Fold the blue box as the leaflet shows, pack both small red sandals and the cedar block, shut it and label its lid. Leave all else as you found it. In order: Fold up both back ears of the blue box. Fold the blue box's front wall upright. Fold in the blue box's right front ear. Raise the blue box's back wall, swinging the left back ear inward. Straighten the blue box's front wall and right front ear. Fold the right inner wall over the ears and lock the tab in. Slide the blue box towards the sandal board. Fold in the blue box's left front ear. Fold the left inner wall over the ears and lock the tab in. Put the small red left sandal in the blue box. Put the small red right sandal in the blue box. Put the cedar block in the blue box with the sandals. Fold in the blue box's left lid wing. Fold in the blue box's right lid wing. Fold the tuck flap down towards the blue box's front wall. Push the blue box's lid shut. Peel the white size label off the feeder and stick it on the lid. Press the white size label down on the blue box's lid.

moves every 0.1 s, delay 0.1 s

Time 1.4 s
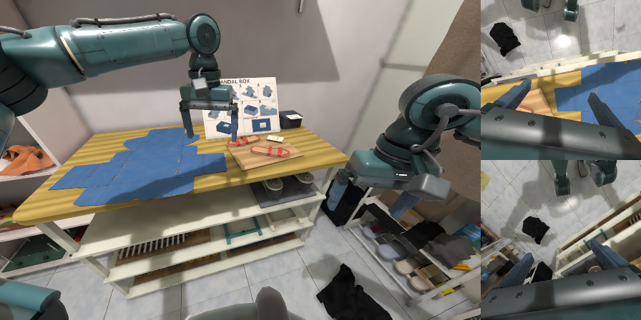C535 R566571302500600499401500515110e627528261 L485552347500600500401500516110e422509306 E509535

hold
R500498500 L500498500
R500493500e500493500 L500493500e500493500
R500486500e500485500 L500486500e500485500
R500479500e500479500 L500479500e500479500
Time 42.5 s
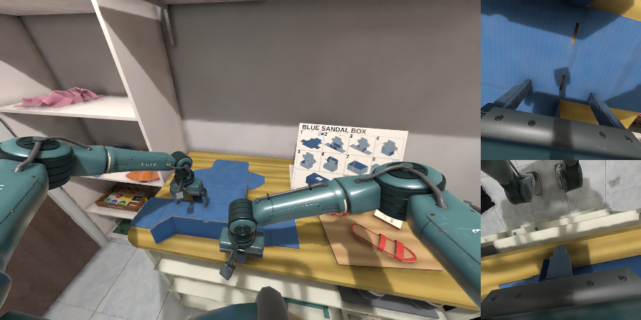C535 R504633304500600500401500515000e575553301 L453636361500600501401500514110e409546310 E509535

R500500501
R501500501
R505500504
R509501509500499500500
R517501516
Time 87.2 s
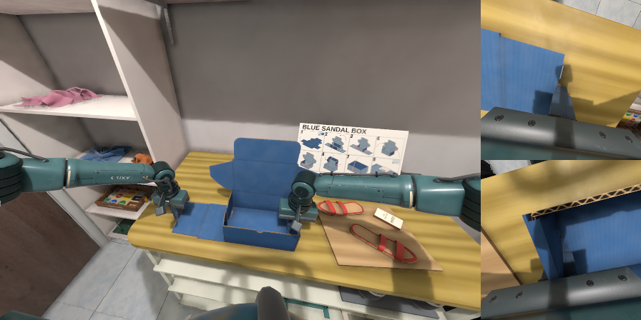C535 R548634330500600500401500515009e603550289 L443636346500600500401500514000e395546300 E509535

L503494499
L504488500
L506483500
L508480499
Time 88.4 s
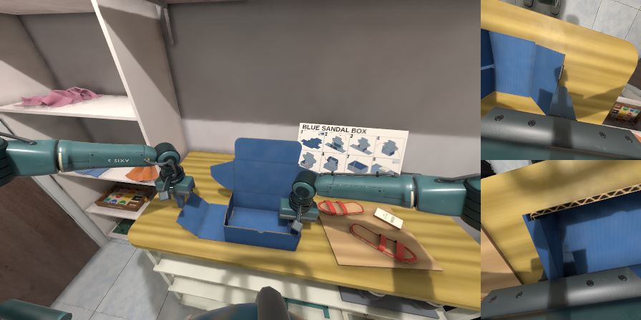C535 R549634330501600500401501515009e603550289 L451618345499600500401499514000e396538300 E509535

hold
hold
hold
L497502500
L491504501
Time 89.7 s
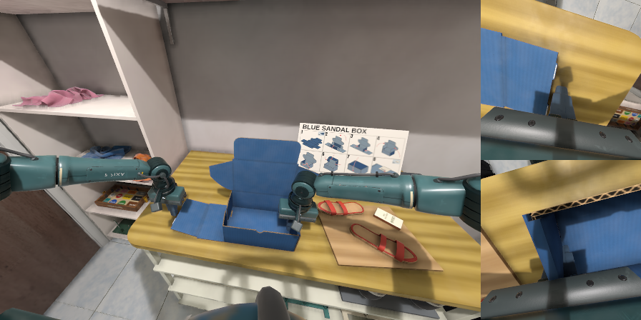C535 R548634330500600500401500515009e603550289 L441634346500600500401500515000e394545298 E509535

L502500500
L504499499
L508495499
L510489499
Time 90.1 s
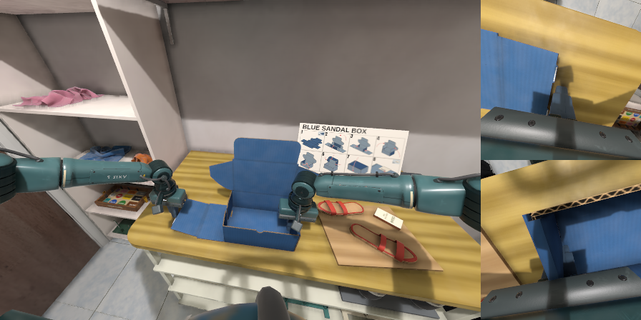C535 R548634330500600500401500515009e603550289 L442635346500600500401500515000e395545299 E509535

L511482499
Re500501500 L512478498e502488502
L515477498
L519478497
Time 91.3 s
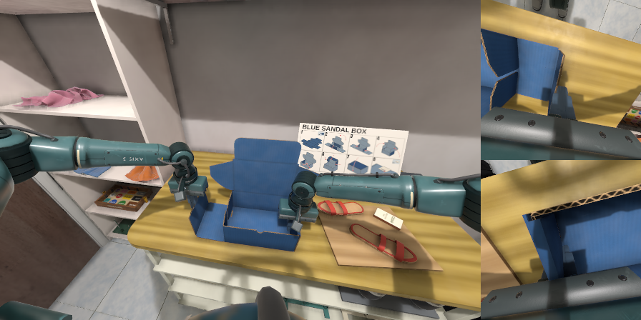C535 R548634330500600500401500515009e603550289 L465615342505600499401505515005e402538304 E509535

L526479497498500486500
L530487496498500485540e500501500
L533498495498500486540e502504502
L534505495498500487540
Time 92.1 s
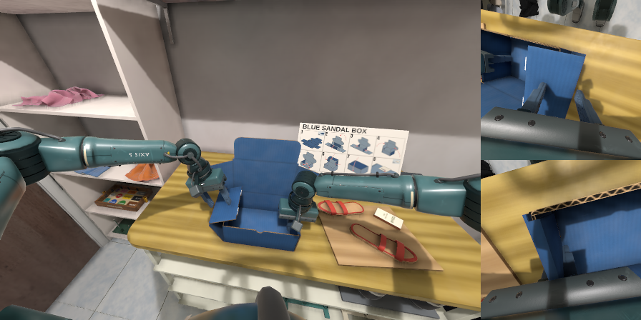C535 R548634330500600500401500515009e603550289 L490611339537593494408537514065e406542307 E509535

L507504499500500500540
hold
hold
hold
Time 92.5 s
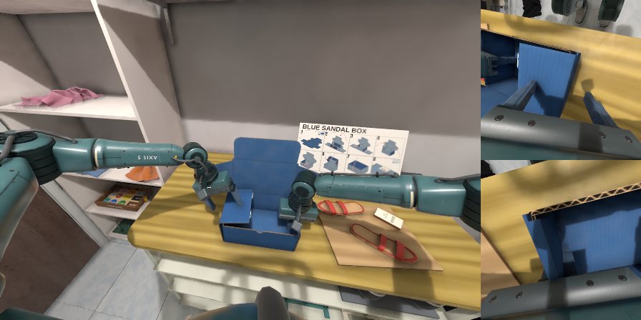C535 R548634330500600500401500515009e603550289 L493612338537593495408538514101e407542308 E509535

hold
hold
L501500500500500500478
L503500499
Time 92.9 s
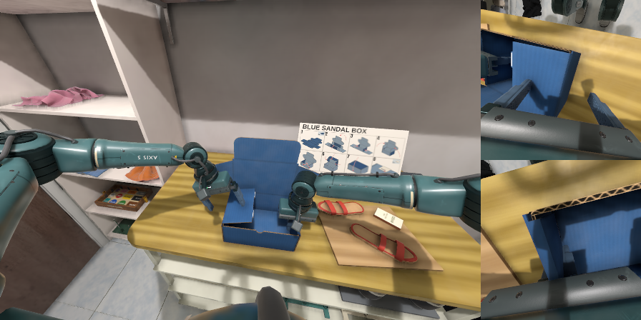C535 R548634330500600500401500515009e603550289 L493612338537593495408538514104e407542308 E509535

L506500499500500501500
L509501499500500502500
L510502499500500503500
L511502499501500503484
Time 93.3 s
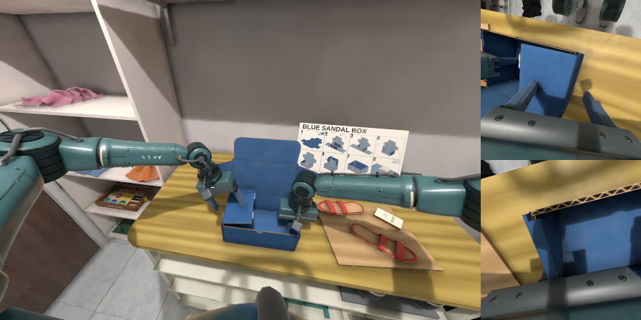C535 R548634330500600500401500515009e603550289 L496612338535593495408536514087e410542310 E509535

L510505498501500505500
L508508499501500508500
L504511499501500512500e524491510
L501512500502500515496
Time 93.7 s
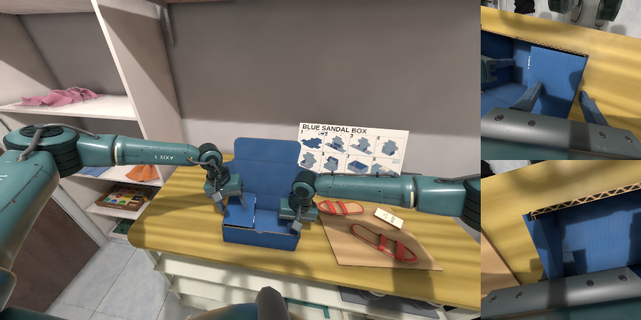C535 R548634330500600500401500515009e603550289 L499615338525597496404525514071e418540314 E509535

L498513500503500516500
L496514501503500514493
L494514501502500511500
L493513501501500508484
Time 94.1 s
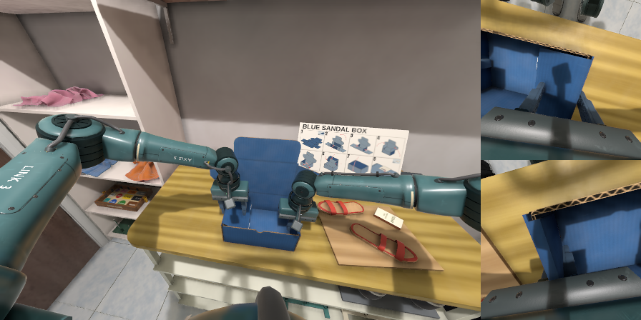C535 R548634330500600500401500515009e603550289 L498620338506600500401506515061e428538317 E509535

L493512501500500506500
L492511501500500504474
L493509501
L494507501
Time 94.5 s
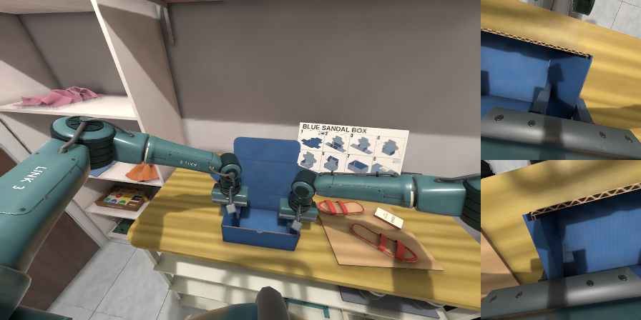C535 R548634330500600500401500515009e603550289 L495625338500600500401500514029e429539317 E509535

L495506501
L494506501500500500490
L494505501500500500473
L495503500
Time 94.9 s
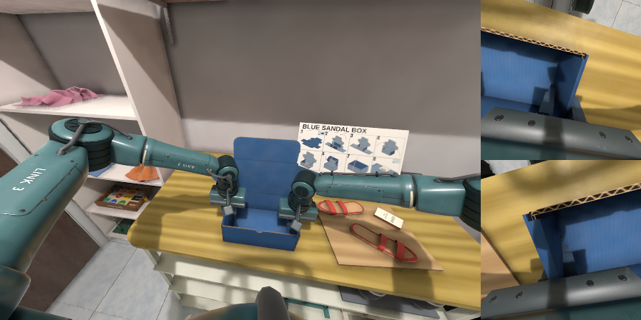C535 R548634330500600500401500515009e603550289 L493626338500600500401500514014e428540317 E509535

L498502500
hold
hold
hold
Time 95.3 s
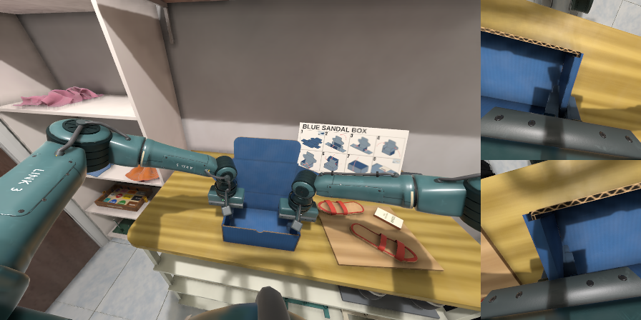C535 R548634330500600500401500515009e603550289 L493627339501600500401500515008e428540317 E509535

hold
hold
hold
hold
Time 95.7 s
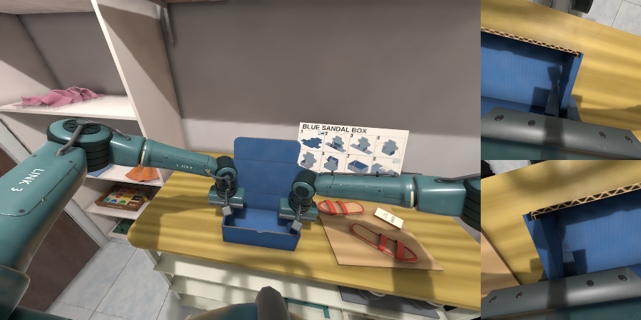C535 R548634330500600500401500515009e603550289 L493627339500600500401500515008e428540317 E509535

L500505500500500500509
L500509500
L499516500500500500509
L499521499
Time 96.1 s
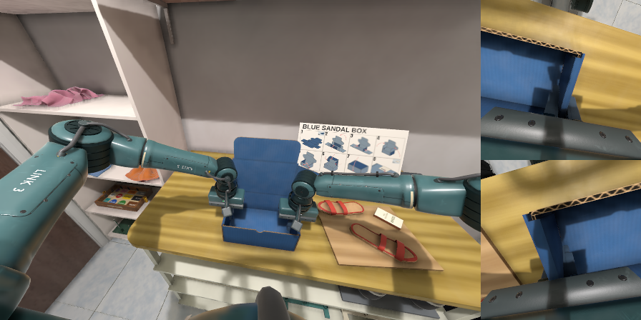C535 R548634330500600500401500515009e603550289 L493629339500600501401500515010e428542317 E509535

L498521499
L498517499
L497517499
L497519499
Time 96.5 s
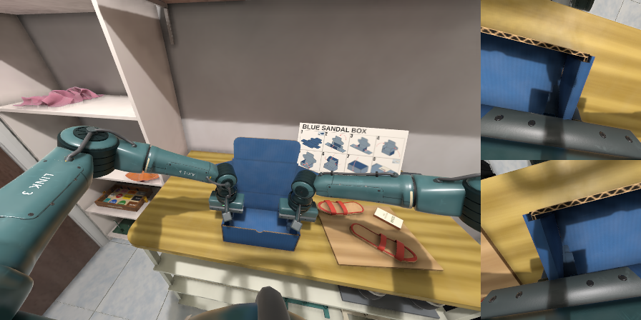C535 R548634330500600500401500515009e603550289 L493633339501600500401500515010e429544318 E509535

L497520499
L497521498
hold
hold
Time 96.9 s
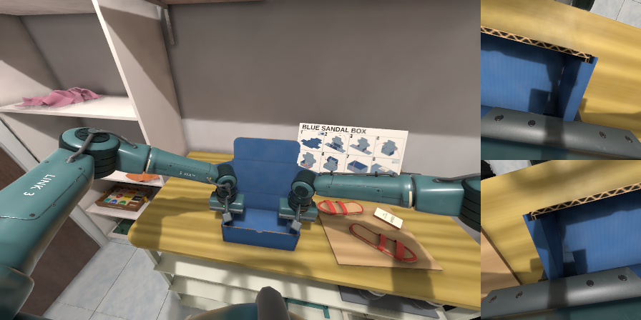C535 R548634331500600500401500515009e603550290 L493634339501600500401501514010e429545318 E509535

hold
hold
E490503
E464510
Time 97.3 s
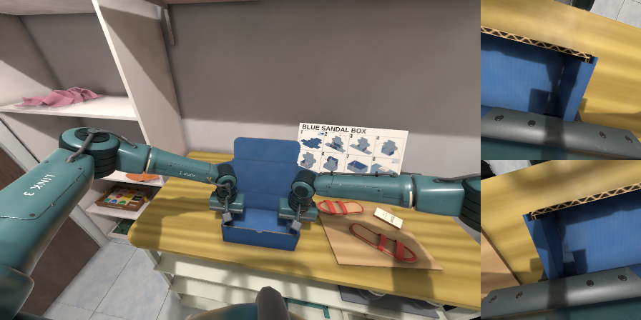C535 R547634331500600500401500515009e603550290 L492634339501600500401501514010e428545318 E508535

E431520
E402528
E390532
L497521497 E400529
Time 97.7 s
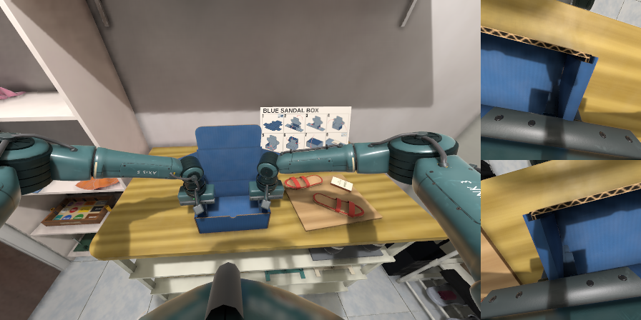C540 R511632340500600500402500481009e576548321 L456631330500600501402501480010e403543288 E489541

E429521
hold
hold
hold
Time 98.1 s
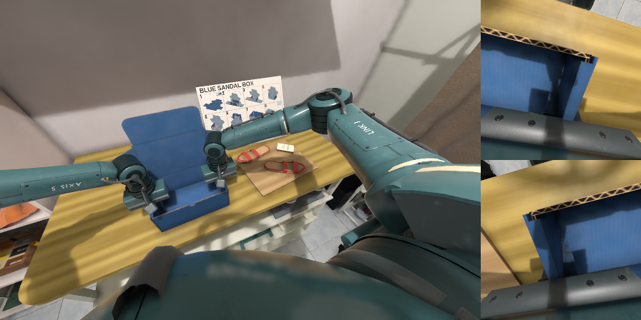C544 R484630340500600500409500458009e552546336 L433630316500600501410501457010e391541263 E475545

hold
hold
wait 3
L499501501500500500500
hold
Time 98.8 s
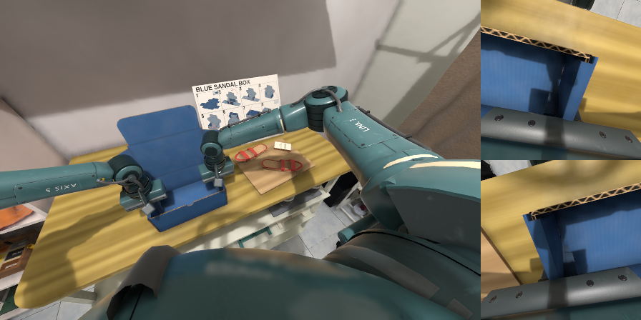C545 R483630339500600500410500457009e552546336 L432630316500600501410500457010e391541262 E475545

hold
hold
hold
L500500500
hold
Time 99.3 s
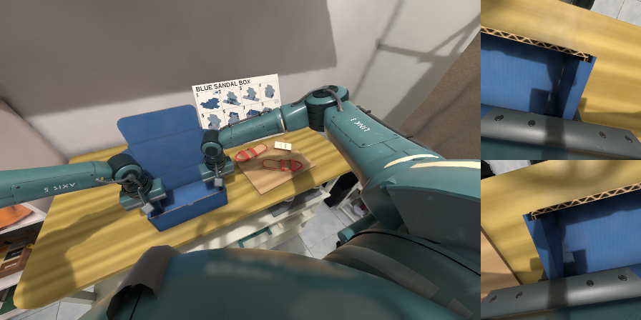C545 R483630339500600500410500457009e552546336 L433629316500600501410501457009e392540262 E475545

hold
hold
R500500500500500500525 L500500501500500500524
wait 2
L500501500
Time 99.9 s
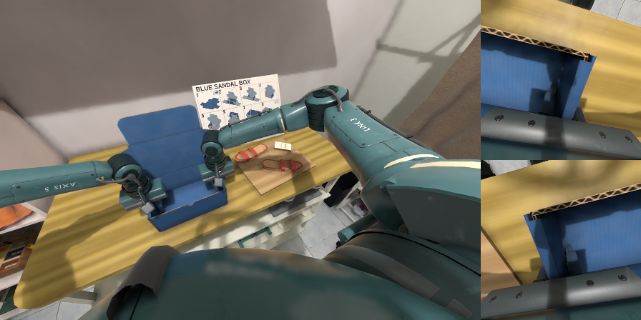C545 R483630339500600500410500457028e552546336 L433629316500600501410501457028e392540262 E475545

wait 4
R500500500
R500495500 L499503497499500500500
R500486500 L499501496
R499471501 L499482497
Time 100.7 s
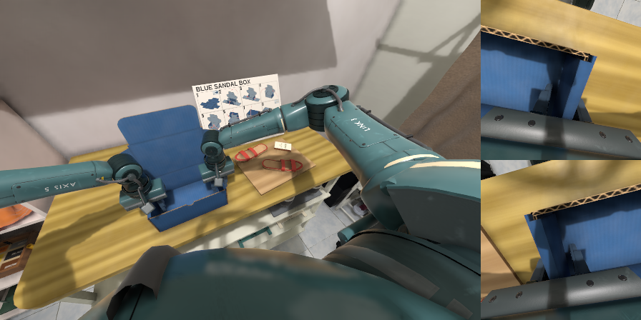C545 R483629339500600500410500457034e553545336 L433629315500600500410500457033e391540262 E475545

R499458501 L499460500
R500452501 L500446502
R503454501e507476499 L500447501
R510462505501500500500e513478498 L496456499498496498500
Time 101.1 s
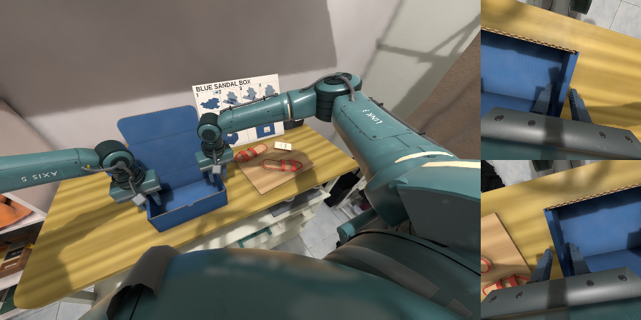C545 R483611340500600500410500457034e556536336 L432613315500600501410500457033e389531258 E475545

R520471509502500501500 L491466495496491496500
R533482516502500501500 L482478492493483493500
R543490522503500502497 L476487489491477490510
R548497528504500502500 L471492487489473488500
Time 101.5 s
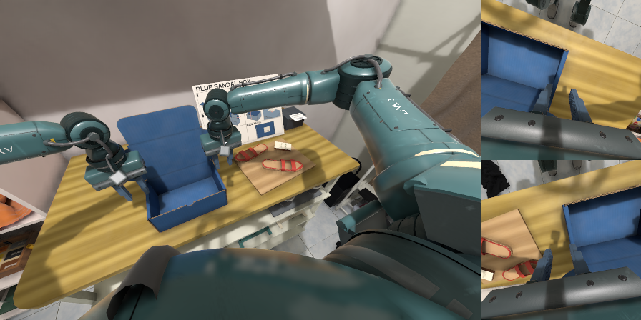C545 R494600344499600503410500457032e570532334 L427600313508600494419503442033e385528252 E475545

R547501531504500501500e542501487 L470494486488472488500e486504477
R541505536504499501500e533502488 L470494487488471488500
R534507541503498501500e523505491 L471494489489471487500
R524510548503497501500e508506497 L474495495492472485500
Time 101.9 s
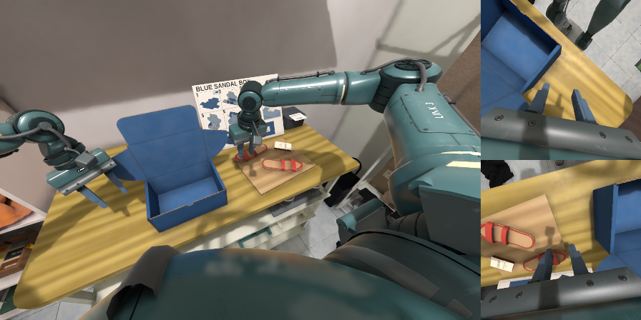C545 R512601358495600509410500456031e585533329 L415597307530594486450503414043e379530242 E475545

R514511553503496501500 L478497502494473484500
R508511554503496501500 L483498511497474481500
R505511550503496501500 L486498517499474480500
R503508538 L487498520500474479500
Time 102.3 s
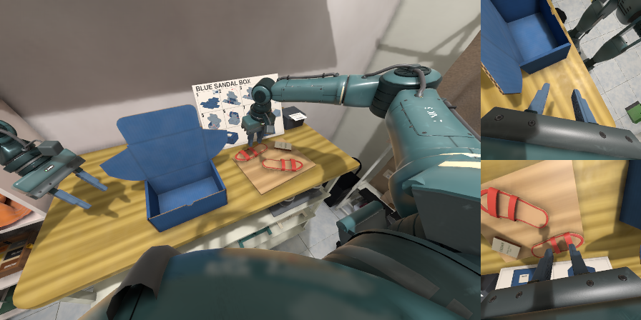C545 R518605380493599512412499452031e580536331 L406595309557582497487505401043e377537237 E475545

R501505525502498500500 L486498520501474479500
R499502512 L485498521501474479500
R499501504 L485498523501475480500
L488498528501480484500
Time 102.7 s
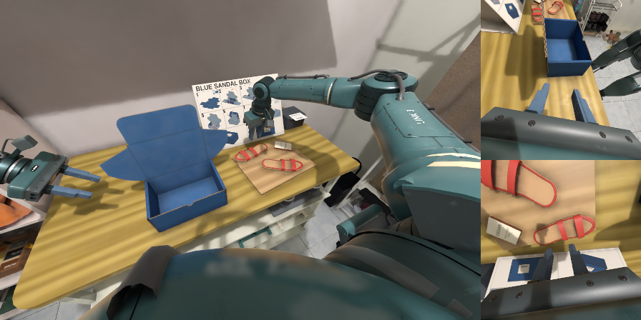C545 R518607389492599514414500449031e577538332 L400594318576562522526503403043e376545234 E475545

L491499533500486488500e509510518
L495500531500492493500
L498501524
L500501513
